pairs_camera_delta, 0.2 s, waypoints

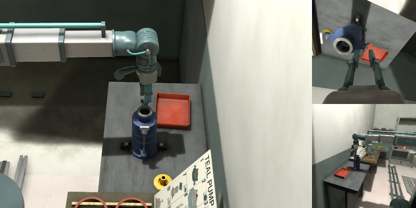R -36 -30 1488, -4 68 73, -35 -69 63, 26. Base. Camera 1252, 4 -68 -73

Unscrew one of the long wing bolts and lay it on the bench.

position x=+0 y=-1 z=-1 rotation rx=-1.3 ry=+21.7 rz=+23.5
